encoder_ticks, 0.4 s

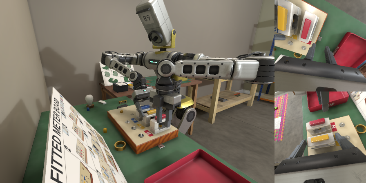R joints 95 -1 -108 108 -116 29 36, 278 220 898, -1 72 -69, 100 1 -1, 98. L joints 123 88 -120 129 -88 91 -129, 311 348 916, 0 0 -100, -19 98 0, 32. Torso joints 358. Base. Camera 622 705 1183, -46 -84 -29, -87 49 -2
3134,2034,822,3273,725,2375,2457,98,3444,3048,678,3514,1047,3085,584,32,358,0,0,2048

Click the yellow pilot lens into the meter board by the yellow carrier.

3261,2088,862,3337,908,2424,2408,98,3413,2833,711,3440,1125,3018,710,34,357,0,0,2048
